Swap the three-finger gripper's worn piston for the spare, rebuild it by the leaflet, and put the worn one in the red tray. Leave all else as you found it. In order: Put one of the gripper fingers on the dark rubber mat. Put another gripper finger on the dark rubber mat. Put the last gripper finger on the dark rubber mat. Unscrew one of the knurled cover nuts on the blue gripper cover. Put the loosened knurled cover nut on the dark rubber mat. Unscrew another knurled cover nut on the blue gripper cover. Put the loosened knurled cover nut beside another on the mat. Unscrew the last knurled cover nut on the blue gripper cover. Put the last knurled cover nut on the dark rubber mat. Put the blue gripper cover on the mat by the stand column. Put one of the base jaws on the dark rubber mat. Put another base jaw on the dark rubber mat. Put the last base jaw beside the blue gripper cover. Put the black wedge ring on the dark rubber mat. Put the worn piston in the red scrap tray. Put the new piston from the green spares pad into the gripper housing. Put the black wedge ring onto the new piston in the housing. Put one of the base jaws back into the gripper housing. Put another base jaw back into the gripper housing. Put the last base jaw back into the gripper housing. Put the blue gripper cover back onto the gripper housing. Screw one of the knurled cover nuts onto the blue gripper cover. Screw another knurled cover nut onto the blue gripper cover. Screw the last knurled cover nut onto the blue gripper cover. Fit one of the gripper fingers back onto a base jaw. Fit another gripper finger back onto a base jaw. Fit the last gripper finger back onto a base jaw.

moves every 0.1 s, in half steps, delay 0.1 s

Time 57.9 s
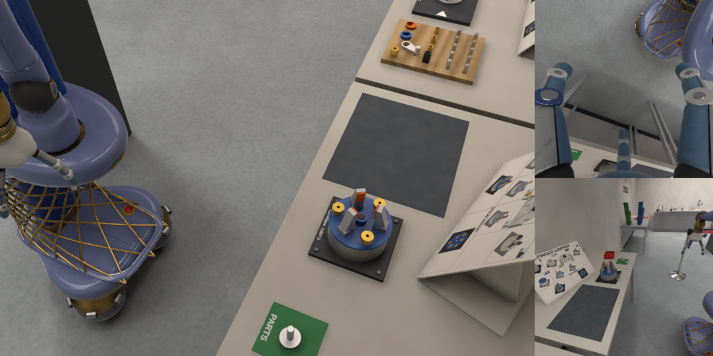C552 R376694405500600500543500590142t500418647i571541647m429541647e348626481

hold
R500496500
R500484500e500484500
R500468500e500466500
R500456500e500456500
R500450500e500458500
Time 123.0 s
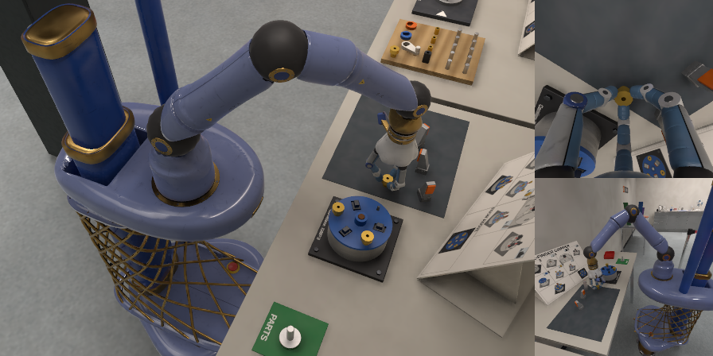C552 R567727431499600500595501470019t500482647i516509647m486508646e502620411

R500508500
R500502500
hold
hold
Rt500507497i492494496m506494497
Rt500501500i499500500m501500500
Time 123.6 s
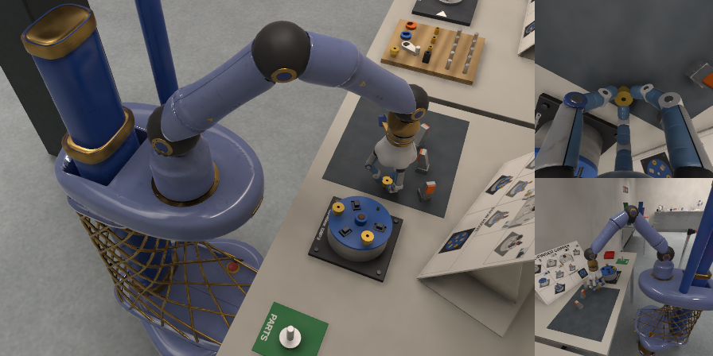C552 R567729431500600500595500468019t500482646i516509646m485508646e503620412

R500500500500498500500t500499500i501500500m499500500
Rt500499500i501501500m499501500
R500500500t500498499i502501499m498501499
R500496500t500497499i502501499
R498478500t500491500i508504500m492505500
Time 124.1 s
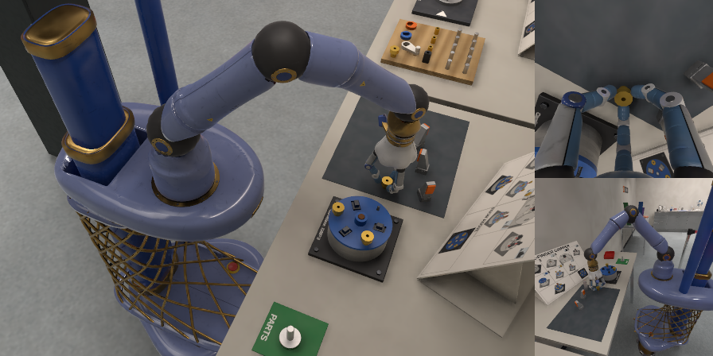C552 R567729431500600500595500469024t500479646i518510646m483509646e503620412

R496460498500504500500
R486450488500532502500
R475446475500562502500
R465452465500584500500
R459462461498596500500
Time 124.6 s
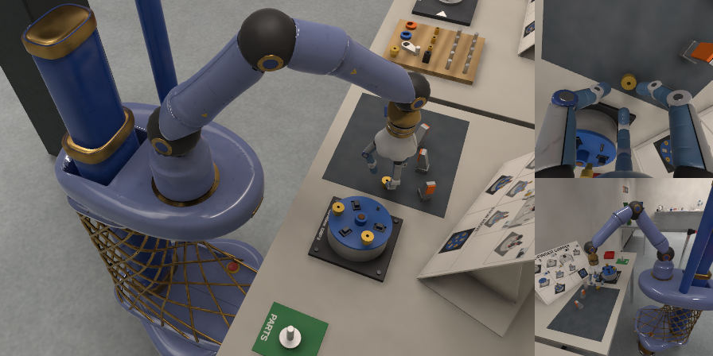C552 R563717428500600500580500441041t500471647i525514647m476514647e493612415

R457470461500600502500
R457474461500602500500
R457478461498602500500
R457480461500602502500
R457482461500602502500
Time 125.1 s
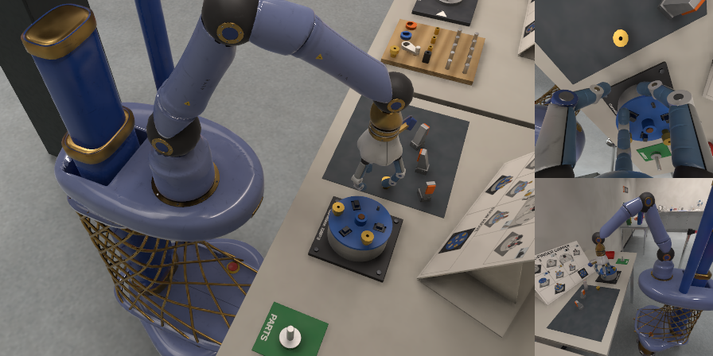C552 R553710418500600500507500400042t500471647i525514647m475514647e483606419

R457484461500600502500
R457486461500602500500
R457490461498602500500
R457494461498600502500
R461498465500592502500
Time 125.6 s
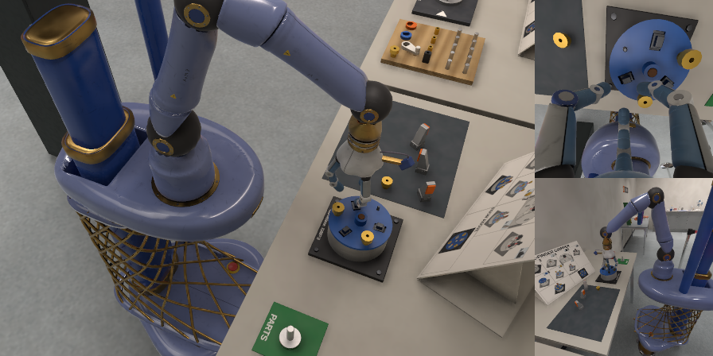C552 R541706407500600500421501439042t500471647i525514647m475514647e472602421

R469504473500572502500
R478508481500548500500
R490508492498526500500
hold
R500500500
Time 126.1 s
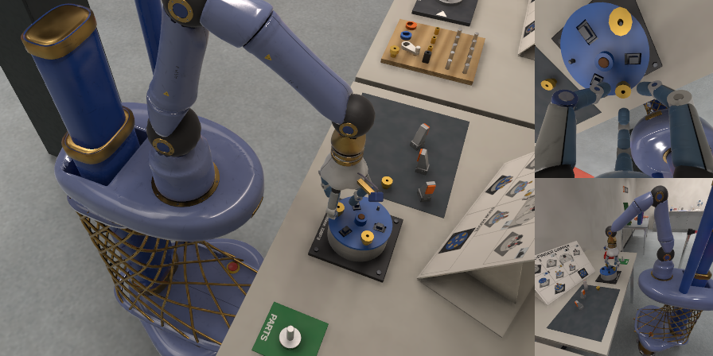C552 R534707401500600500400500493042t500471647i525514647m475514647e469600422

hold
R500502500t500503500i497499500m502499500
R502510502t500505500i495498500m504497500
R502518504t500505500
R502520502t500505500i495497500m504497500
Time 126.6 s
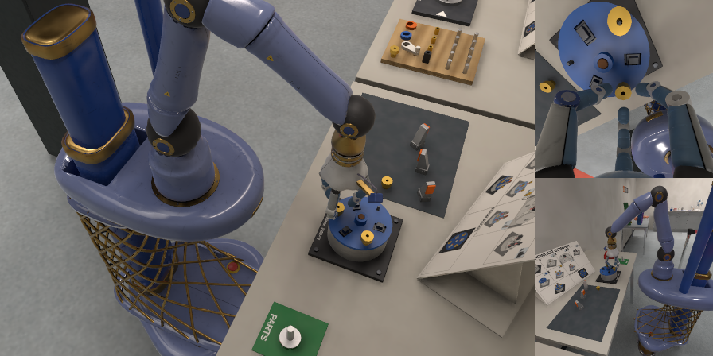C552 R534709401500600500400500493036t500474647i522513647m478513647e469601422

R500518500t500505500i495497500m505498500
R500510500t500505500i495497500m505498500
R500504500t500505500i495497500m505498500
Rt500505500i499499500m505497500
Rt500501500m505497500
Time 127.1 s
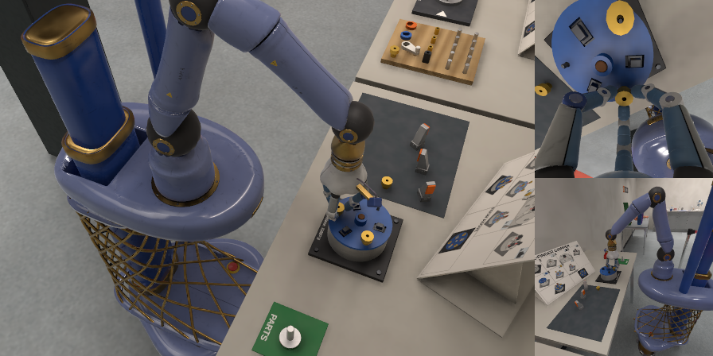C552 R534712401500600500400500493022t500481647i517510648m484509647e472601421

Rt500505497i492495496m506496496
R500500500500494500500t500513493i482489490m515491490
R500500500500486500500t500516492i478488487m518489488e498500490
R500498500500468500500i480488488
R500498500502448500500t500516492i480487487m519489488
R500498500502420500500t500515493i482487489m518490490
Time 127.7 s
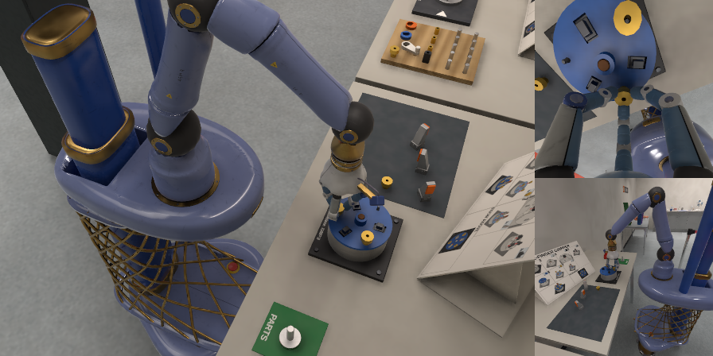C552 R534712401500600500402500480019t500482646i515510646m485508646e471601420

R500498500500398500500t500517492i480486487m520489488
R500498502500386500500t500519490i477484485m522487485
R500498502500384500500t500521489i475483483m525486483
R500498500500384500500i475483482
R500498500500384500500i475482482
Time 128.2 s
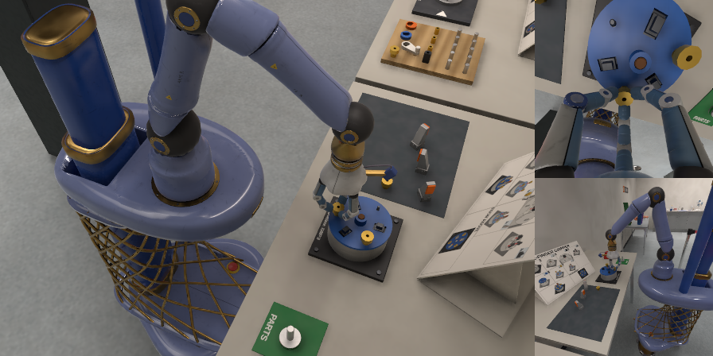C552 R534712401500600500457500410018t500483646i515510646m486509646e471601418

R500498502500384500500m524485483
R500498502500384500500
R500498502500384502500
R500498502500384502500
R500498502500384500500
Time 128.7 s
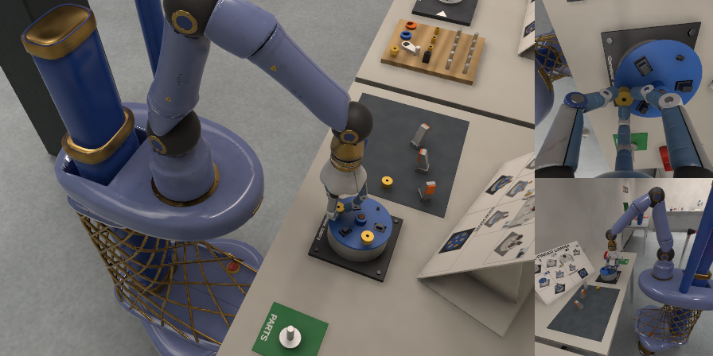C552 R534712401500600500561500421018t500483646i515510646m486509646e470601417

R500498502500384500500
R500498502500384500500
R500498502500384500500i477482483m525485483
R500498502500384500500
R500498502500384502500
